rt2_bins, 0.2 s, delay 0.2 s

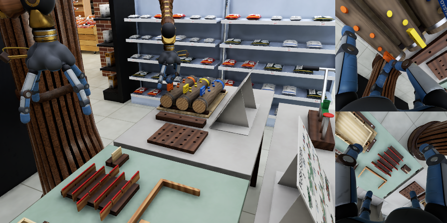R 473 -423 339, 0 0 -100, 0 100 0, 195, tips 0 -110 179, 109 0 179, 0 109 179, -109 0 179. L 405 379 167, 0 0 -100, 100 6 0, 0, tips 0 5 177, 128 0 172, 1 -9 179, -133 0 168. Base. Camera 1100 -883 621, -45 79 -41, 87 48 -2

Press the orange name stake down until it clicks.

0 129 129 128 128 128 128 0 128 128 128 128 128 128 128 128 128 128 128 128 127 130 139 128 128 128 255 128 132 130 128 128 127 127 124 131 129 128 128 128 128 128
